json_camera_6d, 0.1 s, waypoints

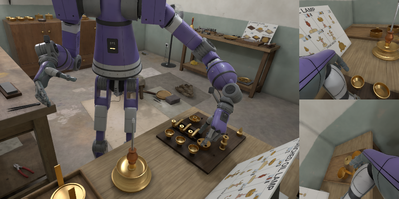R -312 -36 683, 82 53 -23, -56 65 -51, 96, tips 15 -12 123, 21 106 124, 4 106 125, -13 107 122. L 218 156 810, -52 72 46, 13 -47 87, 46, tips 15 -5 124, 15 -88 126, 6 -44 74, -10 -40 66. Base. Camera 1365, 7 -87 -49
{"right": {"position": [-0.312, -0.036, 0.683], "rotation": [0.123, -0.547, -0.828, -0.561, 0.650, -0.512], "gripper": 0.096, "thumb": [0.015, -0.012, 0.123], "index": [0.021, 0.106, 0.124], "middle": [0.004, 0.106, 0.125], "ring": [-0.013, 0.107, 0.122]}, "left": {"position": [0.218, 0.156, 0.810], "rotation": [-0.845, -0.513, -0.154, 0.126, -0.469, 0.874], "gripper": 0.046, "thumb": [0.015, -0.005, 0.124], "index": [0.015, -0.088, 0.126], "middle": [0.006, -0.044, 0.074], "ring": [-0.010, -0.040, 0.066]}, "base": [0.000, 0.000, 0.000]}

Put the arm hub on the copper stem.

{"right": {"position": [-0.312, -0.036, 0.683], "rotation": [0.123, -0.546, -0.828, -0.562, 0.650, -0.512], "gripper": 0.096, "thumb": [0.015, -0.012, 0.123], "index": [0.021, 0.106, 0.124], "middle": [0.004, 0.106, 0.125], "ring": [-0.013, 0.107, 0.122]}, "left": {"position": [0.272, 0.159, 0.842], "rotation": [-0.831, -0.552, -0.061, 0.241, -0.457, 0.856], "gripper": 0.046, "thumb": [0.015, -0.005, 0.124], "index": [0.015, -0.088, 0.126], "middle": [0.006, -0.043, 0.073], "ring": [-0.010, -0.040, 0.066]}, "base": [0.000, 0.000, 0.000]}
